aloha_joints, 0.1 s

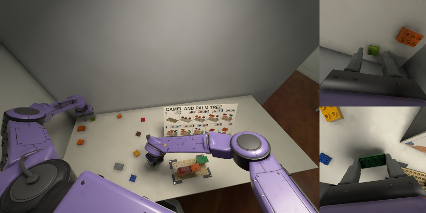R joints 80 -10 61 86 60 74 22, 321 124 810, 0 0 -100, 85 -53 0, 63. L joints 75 73 61 54 -55 -51 30, 433 688 803, 13 11 -98, -66 75 0, 48. Torso joints 824. Base. Camera 123 29 1536, 61 23 -76, 35 -93 0
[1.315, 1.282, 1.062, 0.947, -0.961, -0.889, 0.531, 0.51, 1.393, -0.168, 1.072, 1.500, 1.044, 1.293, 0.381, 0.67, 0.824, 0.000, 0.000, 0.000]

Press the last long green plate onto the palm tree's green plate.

[1.315, 1.282, 1.062, 0.948, -0.961, -0.889, 0.531, 0.51, 1.506, -0.018, 1.068, 1.671, 1.092, 1.276, 0.158, 0.56, 0.824, 0.000, 0.000, 0.000]
